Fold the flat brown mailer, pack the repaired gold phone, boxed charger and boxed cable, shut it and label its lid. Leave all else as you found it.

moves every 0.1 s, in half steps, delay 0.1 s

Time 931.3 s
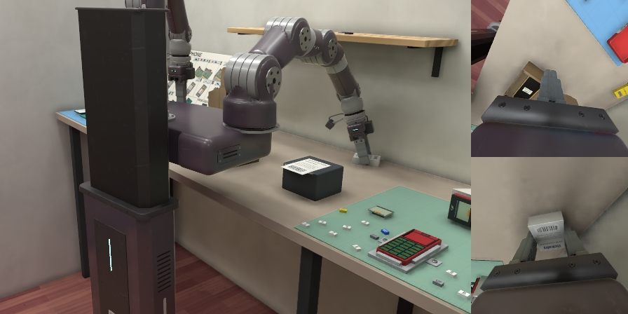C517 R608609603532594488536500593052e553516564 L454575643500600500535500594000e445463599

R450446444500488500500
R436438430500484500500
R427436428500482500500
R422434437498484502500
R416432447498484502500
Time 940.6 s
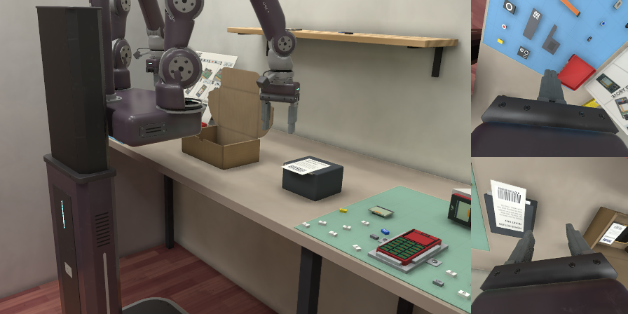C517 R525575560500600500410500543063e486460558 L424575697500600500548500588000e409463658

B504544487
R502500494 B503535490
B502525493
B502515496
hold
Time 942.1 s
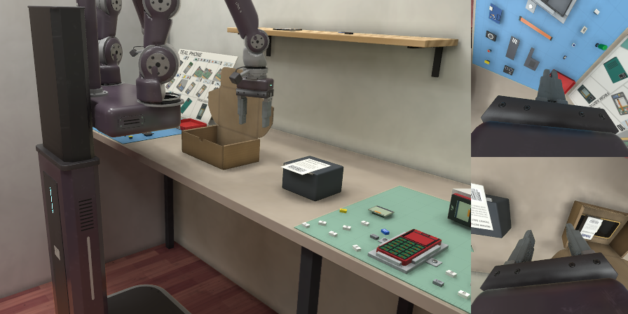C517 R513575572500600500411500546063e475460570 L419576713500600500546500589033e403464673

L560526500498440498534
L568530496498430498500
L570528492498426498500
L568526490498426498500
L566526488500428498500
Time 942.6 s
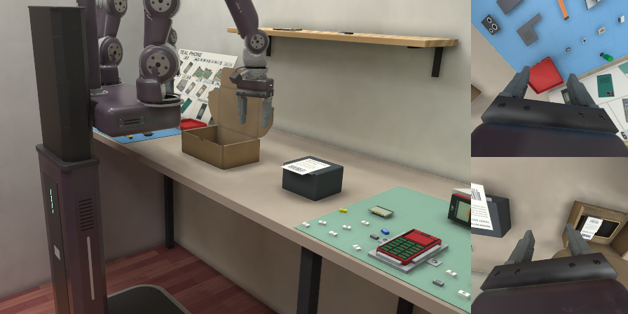C517 R513575572500600500411500546063e475460570 L437583712501600499487501599074e415470678

L566524486500428496500
L568524486498426496500
L568524486498426496500
L568522488498428498500
L570522490498428498500
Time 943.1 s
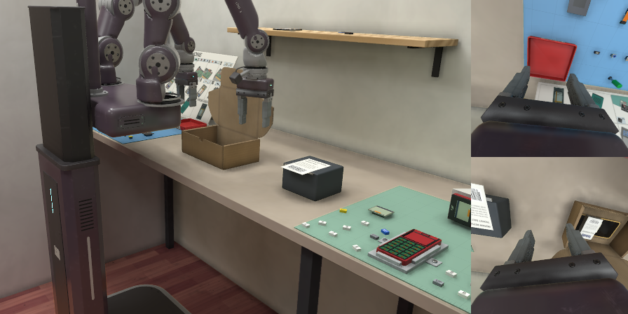C517 R513575572500600500411500546063e475460570 L455591709503600500427502568074e427477679

L572522493498426496500
L572522497498426496500
L574522501498428496500
L580522507500428498500
L583524513500428498500
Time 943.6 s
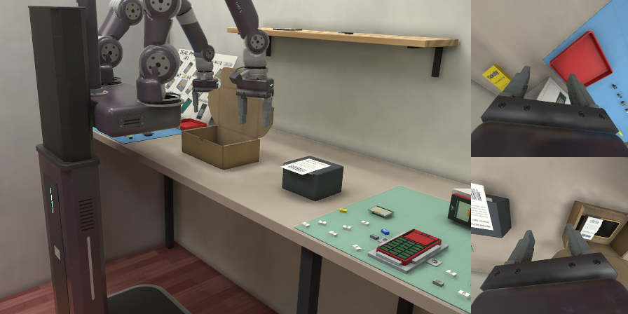C517 R513575572500600500411500546063e475460570 L475597709504600501400504506074e440488680

L585524521498428496500
L581522525498432496500
L563518522500448498500
L541510515500466498500
L520504507500484496500
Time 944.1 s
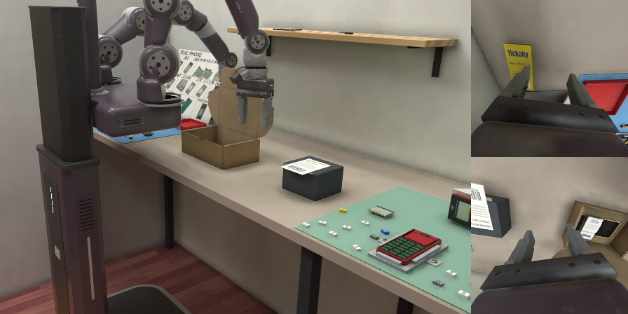C517 R514575572500600500411500546063e475460570 L496604714503600502413504450074e449502682

hold
hold
L498496500502500500500
hold
hold
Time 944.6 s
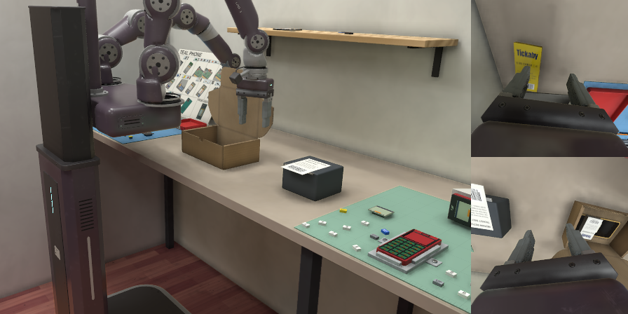C517 R513575572500600500411500546063e475460570 L497604715504600503416505447074e450503682

Re488510500 L506502508500500500497
L519504519
L531506535500498500497
L542508543
L531520533500500498497
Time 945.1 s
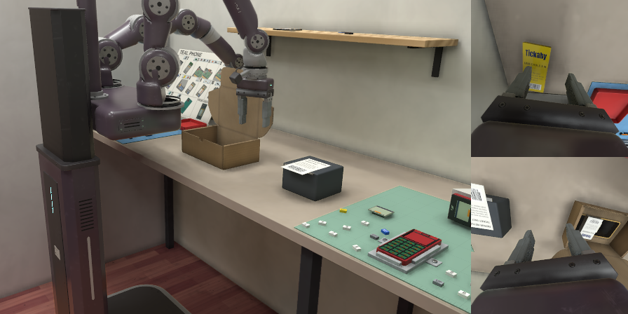C517 R513575572500600500411500546063e473461570 L503605721504600503416505446068e452513685

L517526517500500498500
L506526508
L500522502500500500497
L498512500
L498502500500500498497
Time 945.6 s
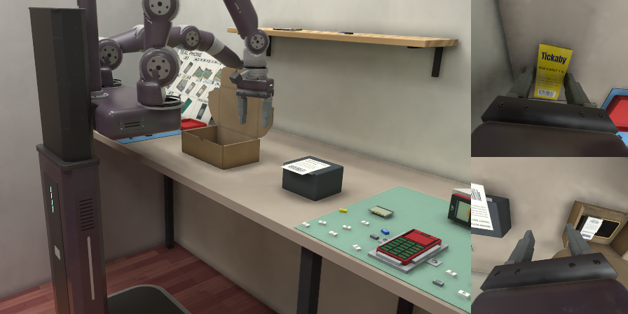C517 R513575572500600500411500546063e473461570 L506612724504600502416504446062e454523687

L498498500
L498498500502500500497
hold
L498498498500500500497
hold
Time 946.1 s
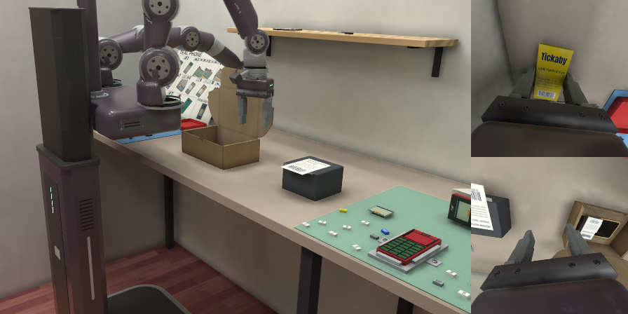C517 R513575572500600500411500546063e474461570 L506612724504600503416505446054e454522686

L498498500
hold
hold
L496484496
L490470488500504500500
L471466461500516500500
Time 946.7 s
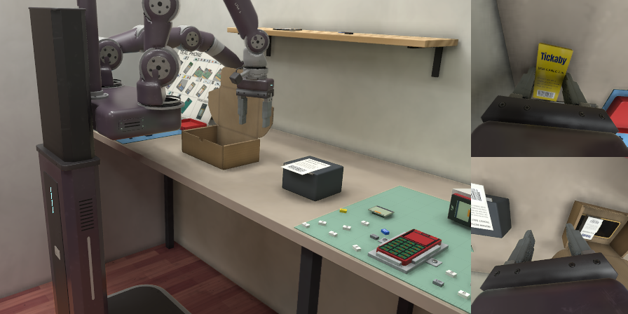C517 R513575572500600500411500546063e474461570 L506610724504600503416505446054e453518686

L450466432500528500500
L433464414500534500500
L423462411500536500500
L417462417498538500500
L415462421498538502500
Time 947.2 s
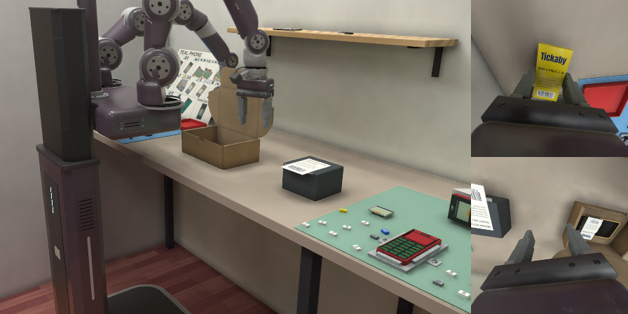C517 R513575572500600500411500546063e474461570 L491600704506600502404506472054e444491675

L413464421498538502500
L411464421498540502500
L413464419500542502500
L417464415500542502500
L427466407498544502500
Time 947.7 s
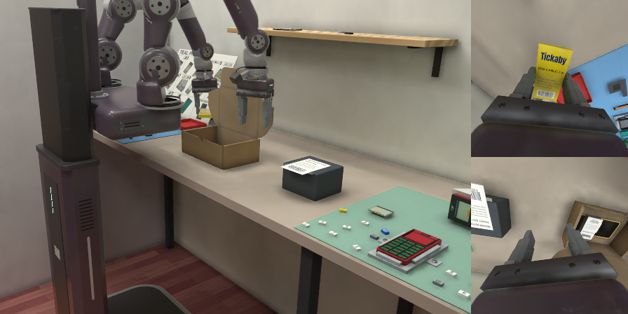C517 R513575572500600500411500546063e474461570 L469591682506600501401506509054e429473662

L440470400498548502500
L462478393498548502500
L486486388498548502500
L514494387498544502500
L538500389498540502500
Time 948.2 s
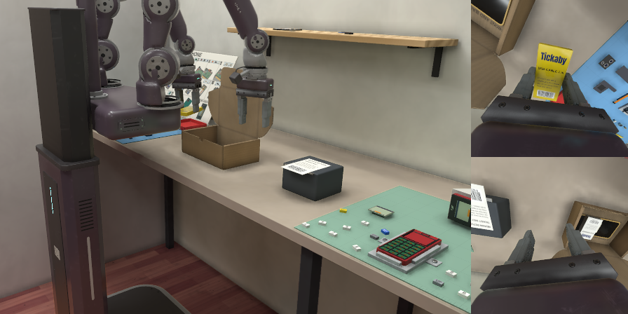C517 R513575572500600500411500546063e474461570 L459585654505600499414505550054e422467646

L556506394496536500500
L567510402496532500500
L569512412498526500500
L565514422498522500500
L550510442496516498500
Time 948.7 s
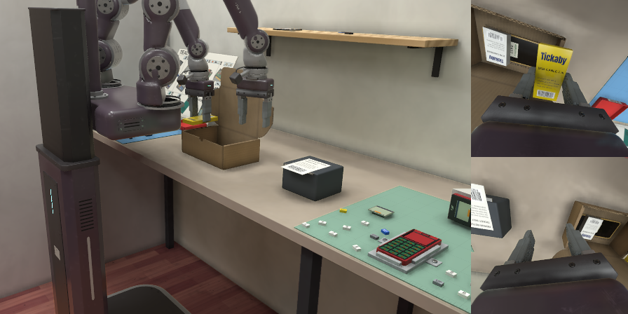C517 R513575572500600500411500546063e474461570 L475587628503600498432504573054e435474634

L533506463496510498500
L513502482498506498500
hold
L500498500
hold
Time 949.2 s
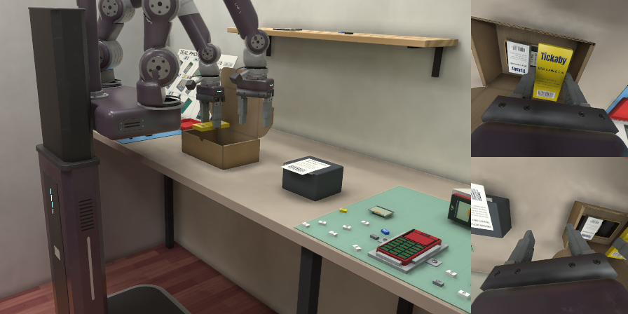C517 R513575572500600500411500546063e474461570 L481589621503600496437505578054e438476632

hold
hold
hold
L498498502
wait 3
L502510502
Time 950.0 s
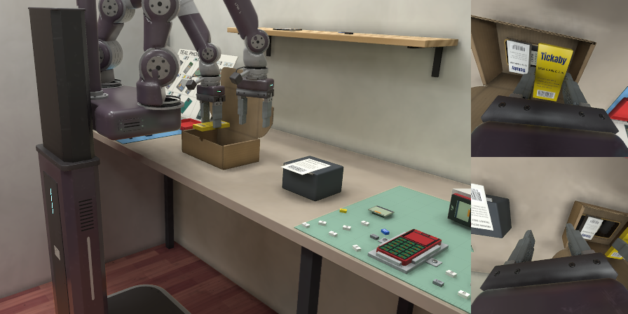C517 R513575572500600500411500546063e474461570 L482589622503600496437505578054e438476632

L506524504
L508544504
L506562504
L502564502
L498556502
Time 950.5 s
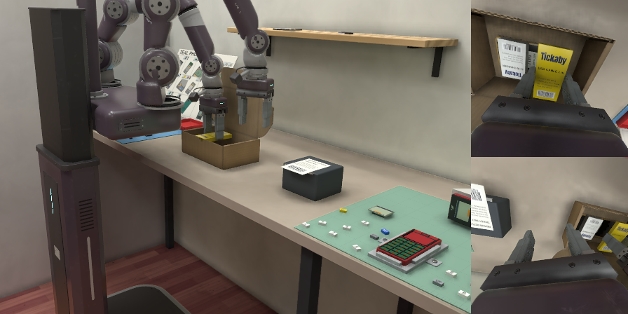C517 R514575572500600500411500546063e474461570 L484602622503600496437505578054e446485631

L496540502
L498522500
L498508500
L496500500500500500508
hold
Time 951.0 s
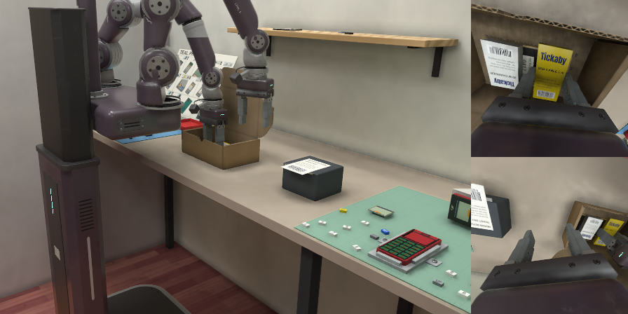C517 R513575572500600500411500546063e474461570 L484608622503600496437505578062e449489630

hold
hold
L498494500
L498478500
L498460500
L498440500
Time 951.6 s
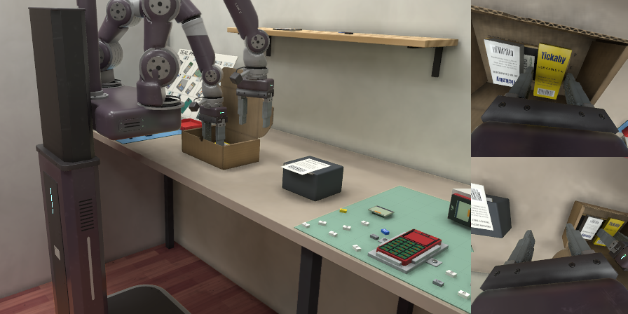C517 R513575572500600500411500546063e474461570 L484604622503600496437505578062e446486631

L498426500
L496426500
L492434504500502500500
L467450529502522500500
L440466556502544502500
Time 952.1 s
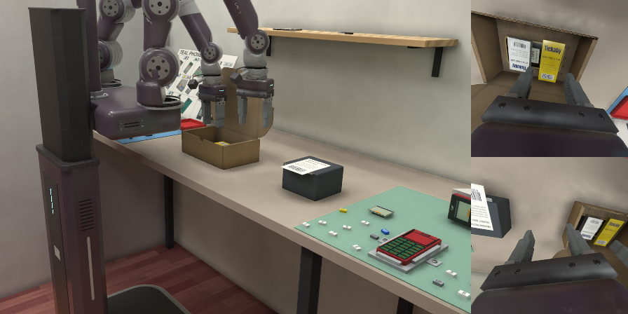C517 R513575572500600500411500546063e474461570 L481586625503600496443505582062e436474634

L431472580504554502500
L433474596504560500500
L440474606504562502500
L446474608506560502500
L450476606506558502500
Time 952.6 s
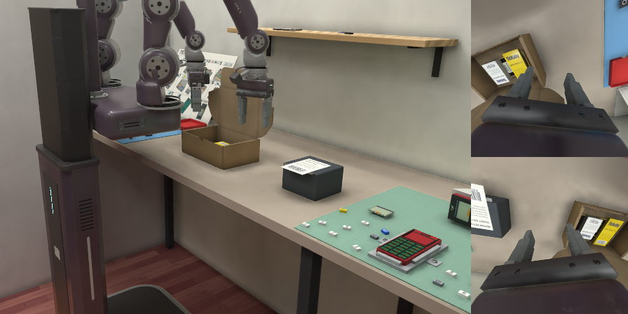C517 R513575572500600500411500546063e474461570 L464579650501600497494503600062e421466646

L455480596506554502500
L464484571504540502500
L478490545504524502500
L489494522504512502500
hold
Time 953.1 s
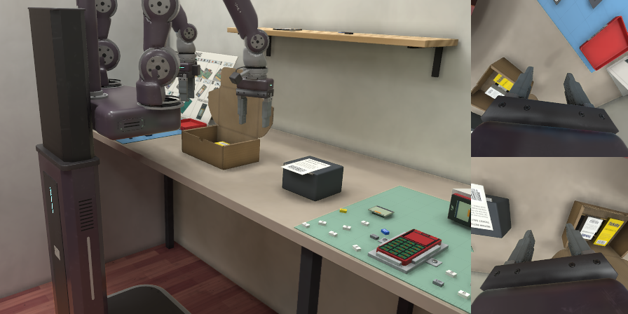C517 R513575572500600500411500546063e474461570 L456575666500600500525500597062e415464651

hold
L498500500
hold
hold
B497498500
B489492500
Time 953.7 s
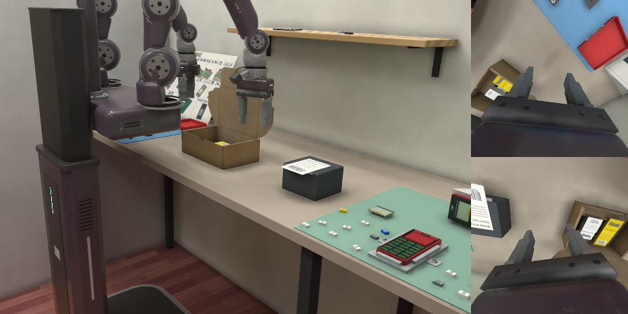C517 R513575572500600500411500546063e474461569 L456575667499600500526500597062e415464650

B479484500
B468477500
B459471500
B454466501
B451464501
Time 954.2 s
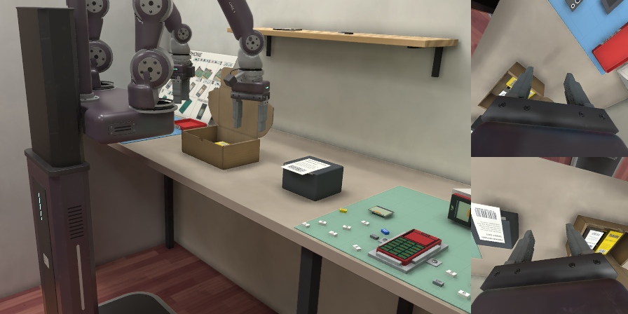C517 R508575553500600500411500546063e467461548 L451575648500600500526500597062e409463629

B452465500
B455468500
B461472501
B470478501
B480486500
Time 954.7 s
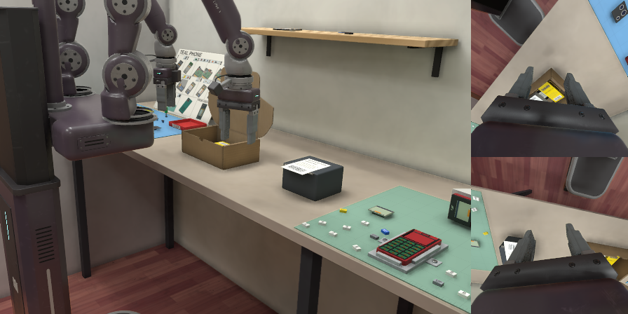C517 R500575524500600501411500546063e461461521 L443575618500600501525500597062e402464602

B491494500
hold
hold
hold
hold
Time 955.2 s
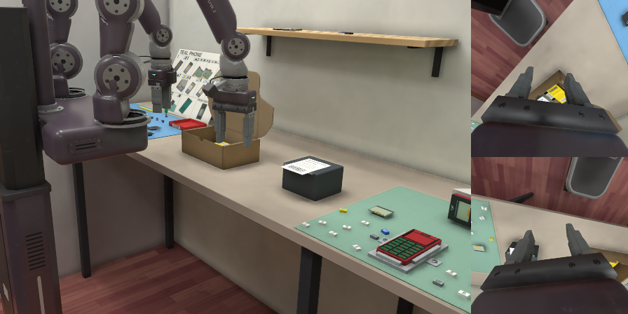C517 R499575522500600500411500546063e460461518 L442575616499600500525500597062e401464599

hold
hold
hold
hold
R498502514502492500461 L508492510502504498472
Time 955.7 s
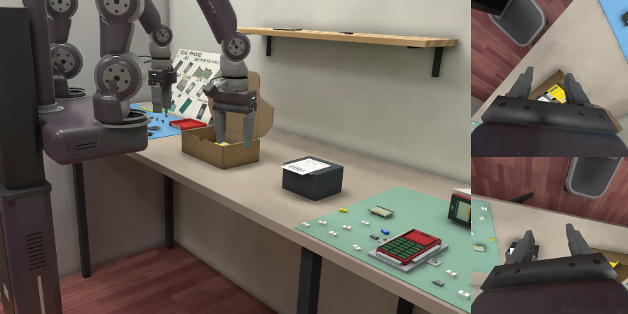C517 R499575521500600500411500546063e460461518 L442575615500600500525500597062e401464599

R497504532504482500500 L519484519504510498500
R496510556506470498500 L537470539506518496500
R497514576508460498500 L554460556508526494500
R495516590510452498500 L566452568512532492500
R495516598512446498500 L571448574514534492500
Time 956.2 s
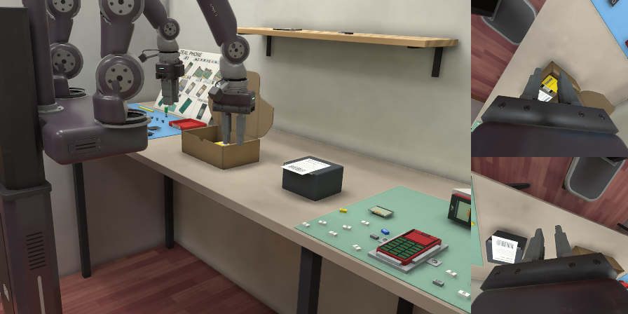C517 R499578534500600505402499522024e463463524 L452568625504600505540494591034e403464602

R494518602512444498500 L571446572512534492500
R494518604512442498500 L572446570512532490500
R492518604514442498500 L574446569514532490500
R491518600514444498500 L574448565514532492500
R493516596514448498500 L568452556512530492500
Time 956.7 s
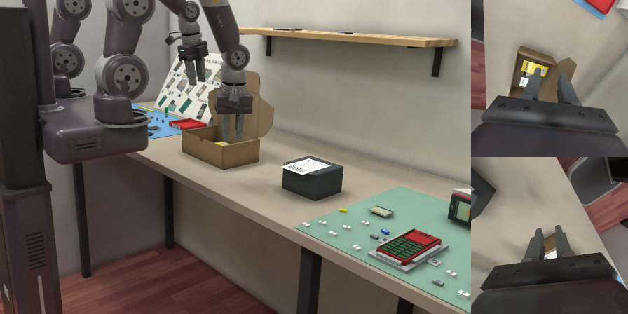C517 R498584562497599514405501469024e468469537 L472554645514598513566481573034e410467608

R493514586512452498500 L561460540510526492500
R492514570510460498500 L554476500506516494500
R494516552508470498500 L547488460
R497522528506484500500 L544494440
R498526508 L542496440
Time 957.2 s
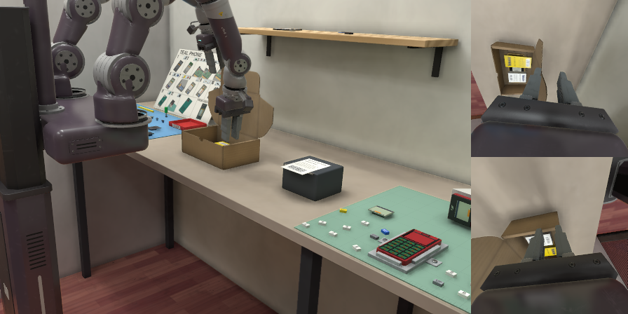C517 R497589581492598519422506437024e472476546 L488547646520597516575475561034e417470608

R500524500 L533498457
R500520498502500498500 L519498473500500500466
R498510500 L508498488
hold
hold
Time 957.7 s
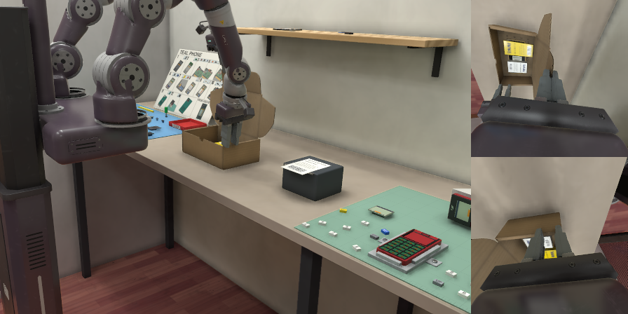C517 R497593581492598521423507437024e473478547 L494547637519597516575475561002e421471605

L500498500502498496500
L486500490508498490500
L475504483513498482500
L482508489521498473500
L494512500527498467500
